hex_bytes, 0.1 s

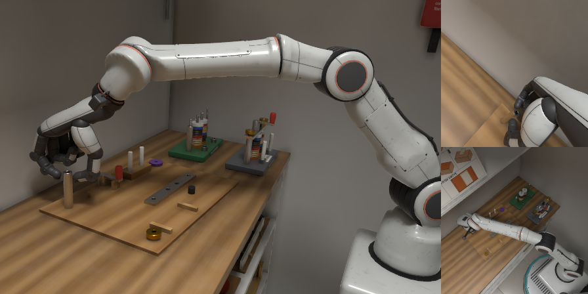R -293 347 739, 0 100 0, -98 0 19, 14, tips 24 41 154, 25 92 157, 9 62 105, -14 58 94, -31 56 84. Base. Camera 1276, 3 31 95, 100 -9 0

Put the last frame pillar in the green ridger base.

800800800800800800EA27FE8207FF8007DA801800800800800800800800800800800800800
